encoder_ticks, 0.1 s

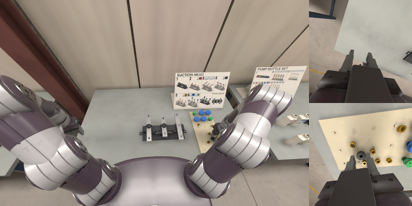R joints 45 26 38 101 -1 16 -139, 292 -425 44, -1 0 -100, 100 8 -1, 34. L joints 43 15 11 118 0 35 -26, 297 413 189, -1 0 -100, 30 -96 0, 40. Torso joints 763. Base. Camera 17 -4 783, 63 -3 -78, -5 -100 0
2564,2339,2482,3193,2040,2230,462,34,2543,2221,2179,3396,2046,2447,1751,40,763,0,0,2048

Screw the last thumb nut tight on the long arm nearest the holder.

2565,2362,2491,3179,2050,2209,451,34,2543,2221,2179,3396,2046,2447,1751,40,763,0,0,2048
